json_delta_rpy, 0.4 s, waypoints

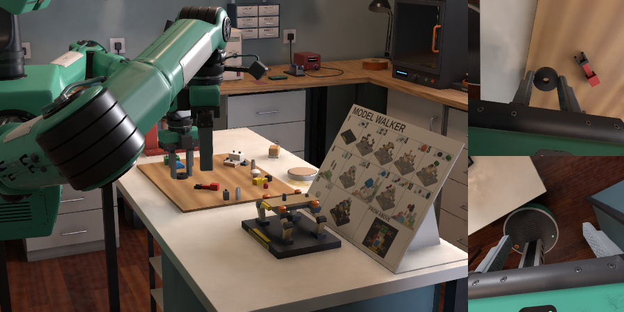R 397 -297 1111, 0 0 -100, -14 -99 0, 110. L 439 344 871, 0 -1 -100, 96 27 0, 36. Base. Camera 215 -1369 1425, 20 94 -28, 98 -21 -1

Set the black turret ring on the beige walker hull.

{"right": {"position": {"x": 0.5, "y": -0.6, "z": -0.3}, "rotation": {"roll": 0.1, "pitch": 0.0, "yaw": 0.0}}, "left": {"position": {"x": 57.6, "y": -99.4, "z": 78.4}, "rotation": {"roll": 0.2, "pitch": 0.3, "yaw": -2.2}, "grip": 0.24}}
